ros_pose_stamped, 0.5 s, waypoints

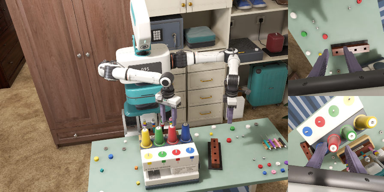R 476 79 330, 2 -1 -100, -69 -72 -1, 55. L 400 448 232, 0 0 -100, 96 -27 0, 46. Base. Camera 1663 -105 1270, -84 5 -54, 11 99 -9
right_pose: {position: {x: 0.4760, y: 0.0788, z: 0.3304}, orientation: {x: -0.928, y: 0.372, z: -0.008, w: 0.001}}
right_gripper: {position: 0.0553}
left_pose: {position: {x: 0.4000, y: 0.4476, z: 0.2318}, orientation: {x: 0.796, y: 0.605, z: 0.000, w: 0.002}}
left_gripper: {position: 0.0458}
base: {forward: 0.0000, left: 0.0000, turn_left: 0.000}

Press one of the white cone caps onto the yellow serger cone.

right_pose: {position: {x: 0.5048, y: -0.0249, z: 0.3504}, orientation: {x: -0.937, y: 0.349, z: -0.024, w: -0.010}}
right_gripper: {position: 0.0463}
left_pose: {position: {x: 0.4000, y: 0.4467, z: 0.2314}, orientation: {x: 0.796, y: 0.605, z: 0.000, w: 0.001}}
left_gripper: {position: 0.0451}
